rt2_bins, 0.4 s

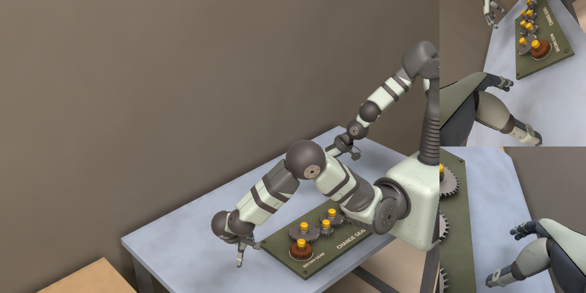R 433 -24 125, -1 -1 -100, 78 63 -1, 75, tips 12 -4 105, 20 82 105, 5 83 105, -8 34 55. L 320 446 140, 0 -1 -100, -50 87 -1, 81, tips 12 10 103, 20 -89 104, 5 -89 105, -8 -34 55. Base. Camera -586 1197 1209, 68 -52 -52, -63 -77 -6

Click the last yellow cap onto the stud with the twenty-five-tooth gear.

0 156 106 135 131 128 103 0 128 126 128 128 131 128 128 130 128 128 128 128 128 128 128 128 128 128 0 128 128 128 128 128 128 128 128 128 128 128 128 128 128 128
